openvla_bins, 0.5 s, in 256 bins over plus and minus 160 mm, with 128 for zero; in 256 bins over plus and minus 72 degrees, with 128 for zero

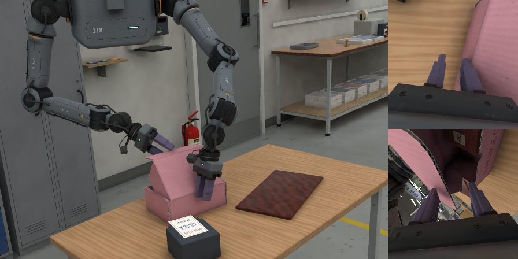R -95 82 1659, 85 52 -11, -29 63 72, 56. L 30 219 1529, -14 98 13, -60 -19 78, 30. Base. Camera 1502, -6 -96 -28

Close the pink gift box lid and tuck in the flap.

133 76 99 151 124 149 152 128 128 128 128 128 128 82 128 128 128
